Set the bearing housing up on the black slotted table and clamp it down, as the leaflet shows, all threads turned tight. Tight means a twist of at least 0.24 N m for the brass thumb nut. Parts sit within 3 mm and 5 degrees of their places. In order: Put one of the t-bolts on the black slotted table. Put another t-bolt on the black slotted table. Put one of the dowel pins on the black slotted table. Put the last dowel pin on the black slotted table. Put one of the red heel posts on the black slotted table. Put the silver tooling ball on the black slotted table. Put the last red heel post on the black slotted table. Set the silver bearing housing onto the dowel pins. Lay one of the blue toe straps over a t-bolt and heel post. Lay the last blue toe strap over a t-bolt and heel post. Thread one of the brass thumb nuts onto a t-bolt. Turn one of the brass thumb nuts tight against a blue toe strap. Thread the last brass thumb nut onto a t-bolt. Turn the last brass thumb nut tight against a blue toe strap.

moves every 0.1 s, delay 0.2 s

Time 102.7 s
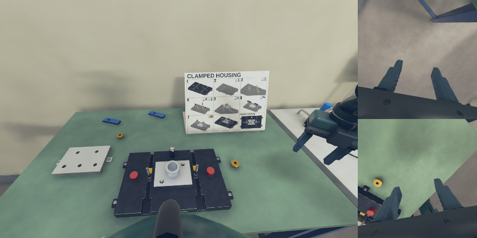C540 R594586307499600499580500440061e632542244 L306620281500600500556500417054e362546235 E497540

B499501489
B497502478
L500500500 B495503467
B494504457
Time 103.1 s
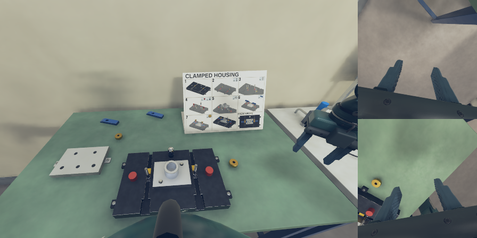C540 R594586307500600499580500440061e632542245 L306620281500600500556500417054e362546234 E497540

B494505448
B493506440
B492506433
B491506428
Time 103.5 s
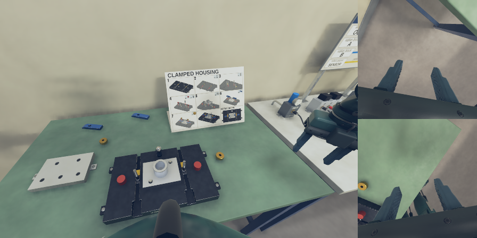C540 R594586307500600499580500440061e631542247 L306620281500600500556500417054e362546233 E497540

B491507424
B490508421
B490508419
R500500500 B490507420
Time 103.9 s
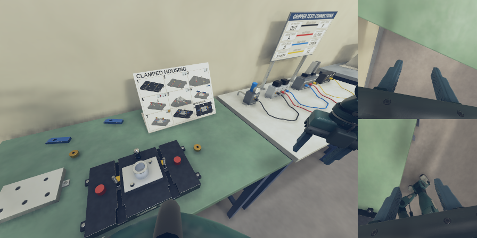C540 R594586307499600499580500440061e632542244 L306620281500600500556500417054e362546235 E497540

B491507423
B491507427
B492507432
B493506438
